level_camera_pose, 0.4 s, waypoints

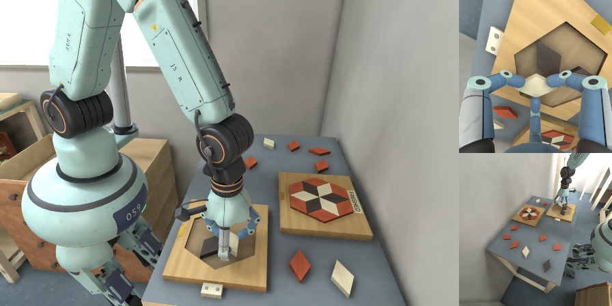R -11 463 386, 0 100 0, 14 0 99, 40, tips 0 -27 132, 24 13 132, -25 14 133. Base. Camera 509, -1 53 85, 100 2 0
R497616346500600500514500599040t500500500i500500500m500500500 B500500500

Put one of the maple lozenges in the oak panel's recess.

R497618347501600503514497599025t500501499i498499499m504498498
